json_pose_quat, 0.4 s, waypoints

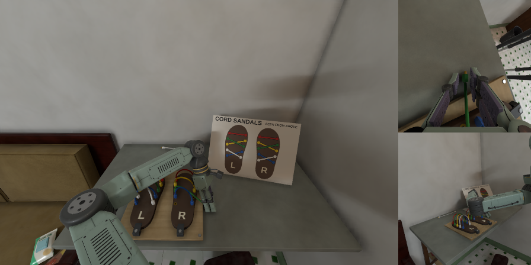R 601 -19 28, -40 -30 -86, -90 28 32, 23. Base. Camera 245 6 611, 84 6 -54, 7 -100 0
{"arm": {"position": [0.601, -0.019, 0.028], "rotation": [0.261, 0.599, -0.757, -0.007], "gripper": 0.023}, "base": [0.000, 0.000, 0.000]}

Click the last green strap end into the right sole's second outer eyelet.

{"arm": {"position": [0.600, -0.020, 0.027], "rotation": [0.261, 0.599, -0.757, -0.006], "gripper": 0.000}}
